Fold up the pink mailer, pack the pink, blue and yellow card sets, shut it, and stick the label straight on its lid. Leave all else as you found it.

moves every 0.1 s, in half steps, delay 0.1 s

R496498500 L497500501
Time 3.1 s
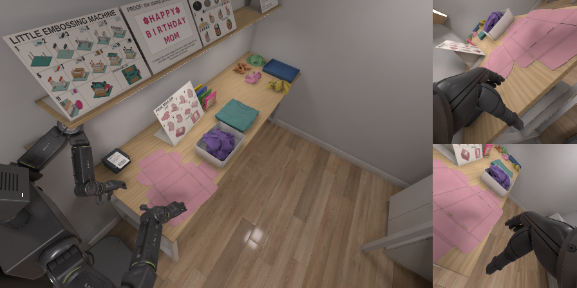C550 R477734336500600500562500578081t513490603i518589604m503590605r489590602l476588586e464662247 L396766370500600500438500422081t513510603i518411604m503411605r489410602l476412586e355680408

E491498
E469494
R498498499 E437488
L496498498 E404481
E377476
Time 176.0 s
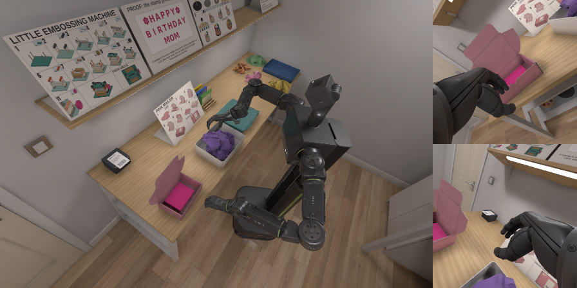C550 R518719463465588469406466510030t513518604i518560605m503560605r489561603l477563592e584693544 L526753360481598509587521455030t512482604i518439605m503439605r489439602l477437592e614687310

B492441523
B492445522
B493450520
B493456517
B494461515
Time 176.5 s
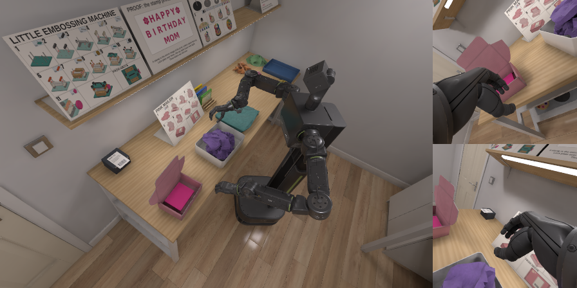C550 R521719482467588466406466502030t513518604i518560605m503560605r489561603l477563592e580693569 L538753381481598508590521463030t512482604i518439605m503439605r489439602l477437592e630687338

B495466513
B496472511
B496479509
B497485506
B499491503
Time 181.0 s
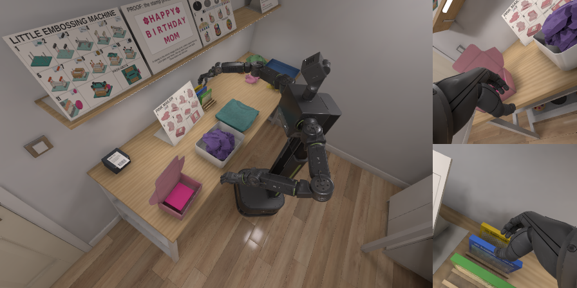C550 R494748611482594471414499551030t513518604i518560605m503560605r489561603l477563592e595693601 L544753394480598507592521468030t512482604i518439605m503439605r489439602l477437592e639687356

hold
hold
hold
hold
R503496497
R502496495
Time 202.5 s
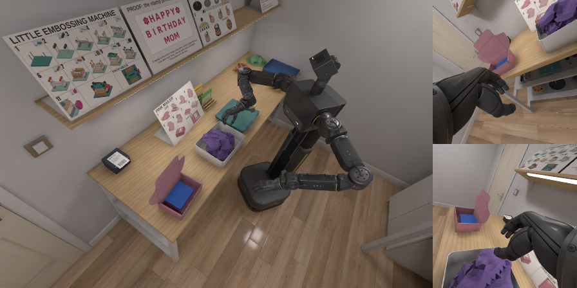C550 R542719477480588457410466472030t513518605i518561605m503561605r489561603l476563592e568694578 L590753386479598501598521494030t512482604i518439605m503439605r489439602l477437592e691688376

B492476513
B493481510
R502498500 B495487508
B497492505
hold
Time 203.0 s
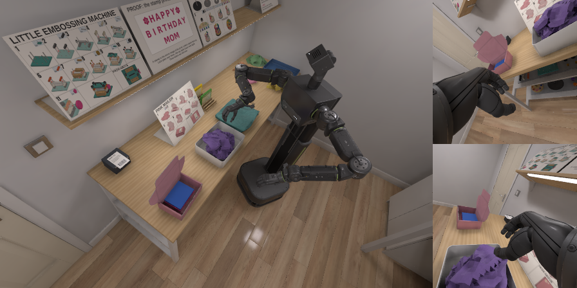C550 R543719483482588456412466467030t513518605i518561605m503561605r489561603l476563592e564694585 L595753395479598500598521499030t512482604i518439605m503439605r489439602l477437592e697688390

hold
hold
hold
hold
hold
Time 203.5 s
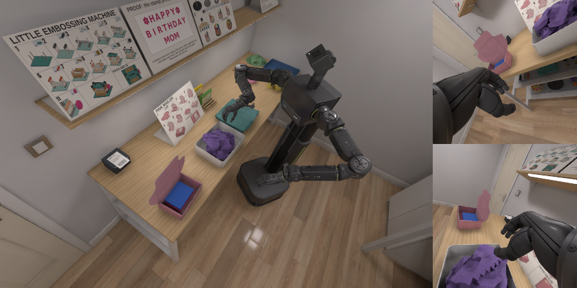C550 R543719483482588457412466467030t513518605i518561605m503561605r489561603l476563592e564694586 L596753395479598500598521499030t512482604i518439605m503439605r489439602l477437592e697688390

hold
hold
R500500508500502500500
R497502548500512498500
R494504592500522496500
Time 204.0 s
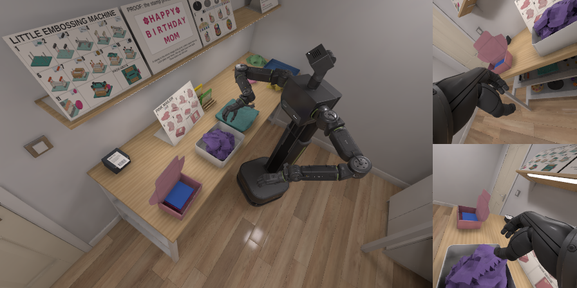C550 R543719484482588457412466468030t513518605i518561605m503561605r489561603l476563592e564694586 L596753395479598500598521499030t512482604i518439605m503439605r489439602l477437592e697688390

R491506624500532494500
R489506636498534494500
R487508638500536492500e556478595
R487508636500536492500
R487508636500536492500
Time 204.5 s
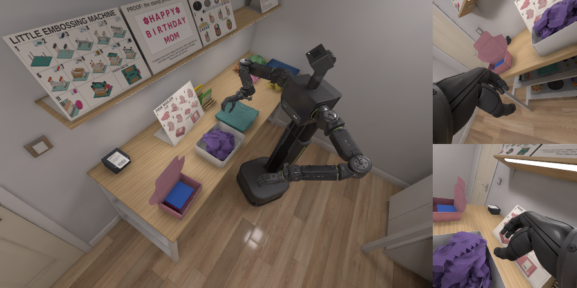C550 R540720510476589461405470489030t513518605i518561605m503561605r489561603l476563592e573692604 L596753395479598500598521499030t512482604i518439605m503439605r489439602l477437592e697688390

R489508636500536492500
R489508638502536494500
R489506638502536494500
R489508636500536492500
R489508636500536492500
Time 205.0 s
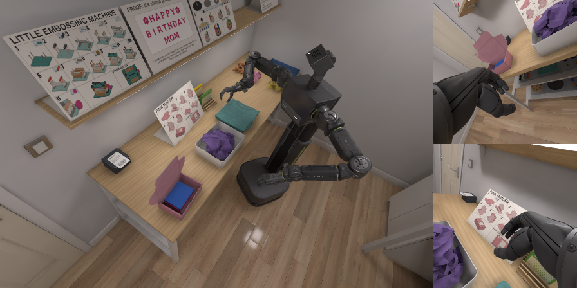C550 R537722539471590467404475515030t513518605i518561605m503561605r489561603l476563592e590686622 L596753395479598500598521499030t512482604i518439605m503439605r489439602l477437592e697688390

R487508636500536492500
R487506636502536494500
R485506632500534494500
R483508630500532494500
R470510623500528494500
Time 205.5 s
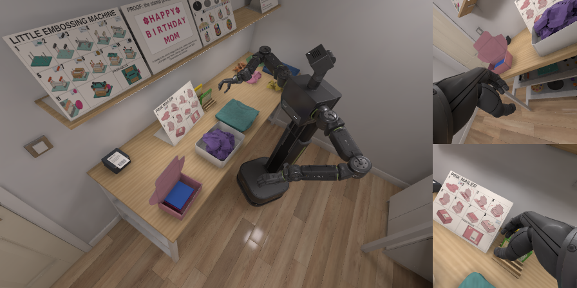C550 R533724569469591475410480539030t513518605i518561605m503561605r489561603l476563592e609679633 L596753395479598500598521499030t512482604i518439605m503439605r489439602l477437592e697688390

R454514613500524494500
R434516601500518494500
R418520592500512494500
R404524582498506494500
R393524574498502496500
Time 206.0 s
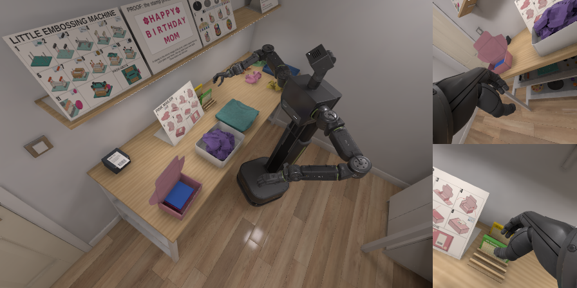C550 R523727590470593478416485552030t513518605i518561605m503561605r489561603l476563592e614676634 L596753395479598500598521499030t512482604i518439605m503439605r489439602l477437592e697688390

R389524572498500496500
R389524570498500496500
R389526570
R391528568498502496500
R403546560496502494500e417538450
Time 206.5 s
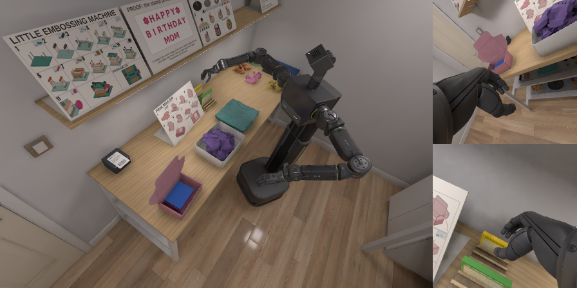C550 R496734608474594476415490553030t513518605i518561605m503561605r489561603l476563592e601682630 L596753395479598500598521499030t512482604i518439605m503439605r489439602l477437592e697688390

R421564548492500490500e419536442
R449574529494500490500
R472572515496500490500
R490550504
R498524500
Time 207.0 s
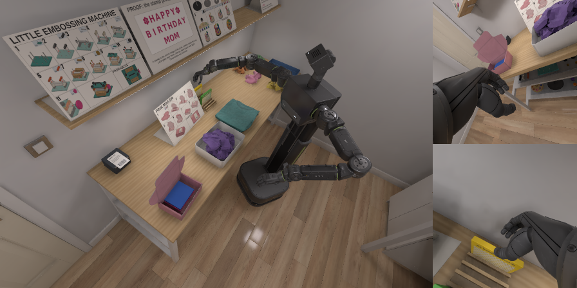C550 R483748616482594471415500553030t513518605i518561605m503561605r489561603l476563592e586690619 L596753395479598500598521499030t512482604i518439605m503439605r489439602l477437592e697688390

hold
hold
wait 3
R502498498
R504496496
hold
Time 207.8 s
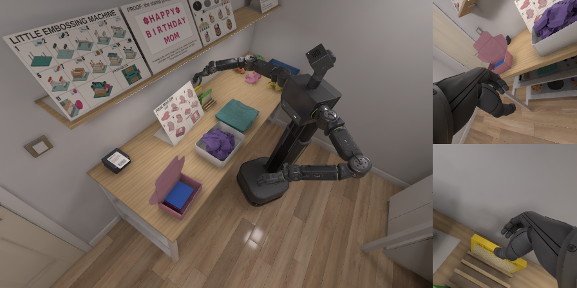C550 R483750616482594471415500553030t513518605i518561605m503561605r489561603l476563592e584691617 L596753395479598500598521499030t512482604i518439605m503439605r489439602l477437592e697688390

hold
hold
hold
R502530506498500500500
R502562512
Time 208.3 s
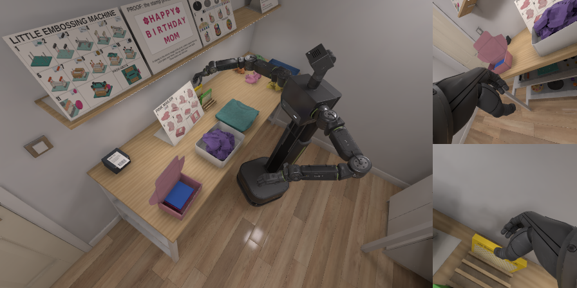C550 R483749616482594471415500553030t513518605i518561605m503561605r489561603l476563592e584691618 L596753395479598500598521499030t512482604i518439605m503439605r489439602l477437592e697688390

R502582510498502500500
R502578506
R502552502
R504524502
hold
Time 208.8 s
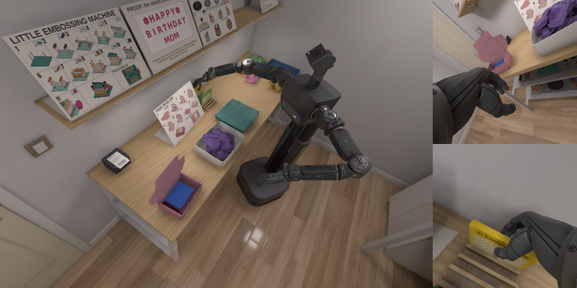C550 R483764617482594470416501554030t513518605i518561605m503561605r489561603l476563592e582697613 L596753395479598500598521499030t512482604i518439605m503439605r489439602l477437592e697688390

Rt500503500i500498500m500497500r500496500l500497500
Rt500505500i500496500m500495500r500494500l500495500
Rt500505500m500495500r500494500l500495500
Rt500505500i500496500m500495500r500494500l501495500
Rt500504500i500497500m500495500r500494500l501495500
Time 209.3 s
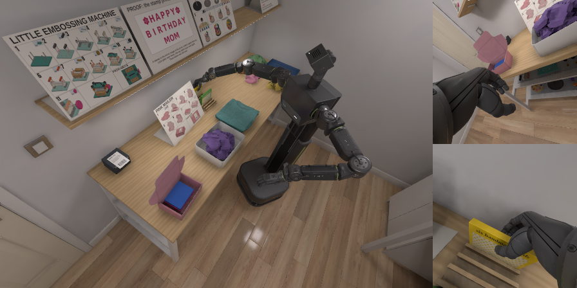C550 R483764617482594470416500554021t513523605i518557605m503556605r489555603l476558592e582698613 L596753395479598500598521499030t512482604i518439605m503439605r489439602l477437592e697688390

Rt500504500i500496500m500495500r500494500l500495500
Rt500504500i500496500m500495500r500494499l500495500
Rt499500500i500496500m500495500r501498499l500495500
Ri500496501m500495500l500495500
Rt500500499i500496500m500500499l500495500
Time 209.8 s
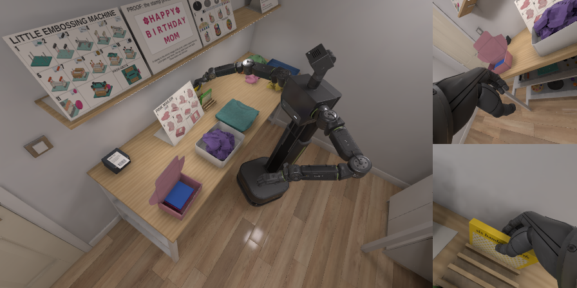C550 R483764617482594470416500554013t513525605i518551605m503549606r489549602l477549592e582697613 L596753395479598500598521499030t512482604i518439605m503439605r489439602l477437592e697688390

Ri500495500m500501499l500495500
Ri500494500l500499500
Rt500502500i500495500
Rt500505499i500499499l501499500
Rt501511498i500497498m500498500
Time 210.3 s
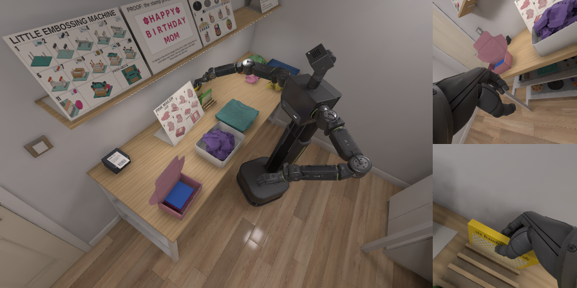C550 R483764617482594470416500554013t513523605i518546606m503550605r490548602l477546592e582697613 L596753395479598500598521499030t512482604i518439605m503439605r489439602l477437592e697688390

Rt501516496i499494497m500497499r500499500
Ri499492497l500498499
Rt501515496i499490497m500497499l500497499
Rr500498499
Rl501497499
Rt501515495i500491496
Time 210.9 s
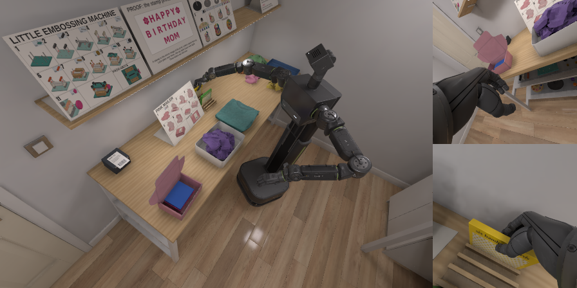C550 R483764617482594471416500554010t513525605i517547606m503548605r490548602l476546592e582697613 L596753395479598500598521499030t512482604i518439605m503439605r489439602l477437592e697688390

hold
R502492500
R502466500i499492497r500500501
R502434500
R502406500
R504390500r500498499
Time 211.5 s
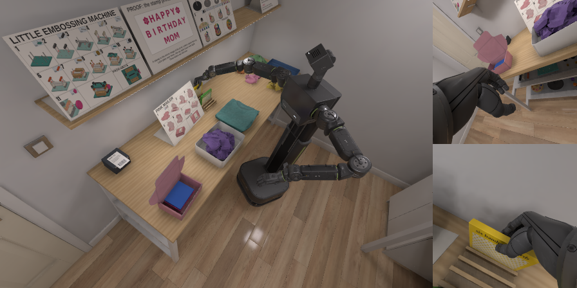C550 R483760617482594470416500554010t513525605i517547606m503548605r490548602l476546592e583695615 L596753395479598500598521499030t512482604i518439605m503439605r489439602l477437592e697688390

R504380498
R504374498
R512378494500498502500
R526390485i500490496l501500500
R553420467502500504500
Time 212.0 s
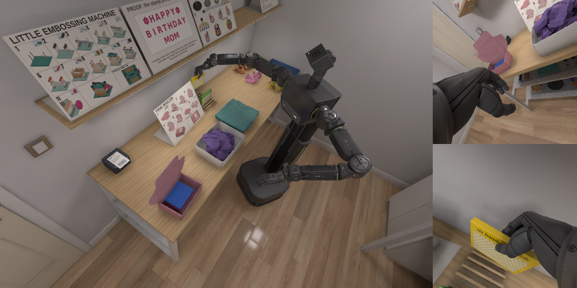C550 R484733617481594471416500554009t513526604i517547606m503548605r490547602l477545592e587687620 L596753395479598500598521499030t512482604i518439605m503439605r489439602l477437592e697688390

R581450450504500506500
R603472438506500508500
R615482432504498508500
R617488428504498508500e579478538
R617488426504498508500e577484532
